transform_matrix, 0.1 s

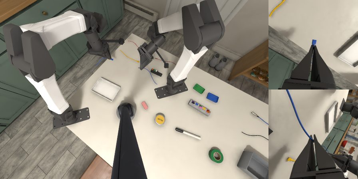R 222 -160 58, -22 78 -59, -45 45 77, 5. L 333 9 80, -1 -4 -100, -93 36 0, 4. Camera -106 -16 619, 35 -10 -93, -28 -96 0
right matrix: -0.868 -0.446 -0.221 0.222 -0.431 0.454 0.780 -0.160 -0.247 0.772 -0.586 0.058; gripper: 0.005
left matrix: -0.365 -0.931 -0.013 0.333 -0.930 0.365 -0.041 0.009 0.043 -0.002 -0.999 0.080; gripper: 0.004

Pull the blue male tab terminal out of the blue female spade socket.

right matrix: -0.868 -0.446 -0.221 0.222 -0.431 0.454 0.780 -0.160 -0.248 0.772 -0.586 0.058; gripper: 0.000
left matrix: -0.404 -0.909 -0.105 0.322 -0.894 0.416 -0.167 -0.022 0.195 0.027 -0.980 0.078; gripper: 0.000
